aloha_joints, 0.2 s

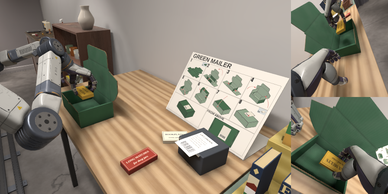R joints 36 25 -46 120 17 -101 52, 506 -92 927, 0 -1 -100, 100 1 0, 47, tips 15 13 125, 21 76 125, 4 76 125, -12 76 122, -27 72 109. L joints 33 39 -34 103 73 -73 -33, 519 147 889, 2 -7 -100, -36 93 -7, 70, tips 15 -4 125, 21 -89 126, 4 -90 125, -13 -90 122, -27 -89 109. Torso joints 713. Base. Camera 209 -900 1293, 56 70 -44, 78 -63 0
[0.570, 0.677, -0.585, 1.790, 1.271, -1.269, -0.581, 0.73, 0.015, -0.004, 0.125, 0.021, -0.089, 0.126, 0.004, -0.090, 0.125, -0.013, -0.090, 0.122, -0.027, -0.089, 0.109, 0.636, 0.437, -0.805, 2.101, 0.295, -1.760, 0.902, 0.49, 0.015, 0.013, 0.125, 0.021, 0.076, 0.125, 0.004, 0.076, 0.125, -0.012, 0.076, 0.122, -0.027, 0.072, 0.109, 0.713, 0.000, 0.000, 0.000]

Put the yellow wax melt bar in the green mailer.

[0.570, 0.676, -0.585, 1.790, 1.270, -1.268, -0.581, 0.73, 0.015, -0.004, 0.124, 0.021, -0.089, 0.126, 0.004, -0.090, 0.125, -0.013, -0.090, 0.122, -0.028, -0.092, 0.108, 0.602, 0.380, -0.862, 2.031, 0.196, -1.727, 0.963, 0.34, 0.015, 0.027, 0.123, 0.021, 0.068, 0.124, 0.004, 0.072, 0.124, -0.012, 0.074, 0.121, -0.027, 0.072, 0.109, 0.713, 0.000, 0.000, 0.000]
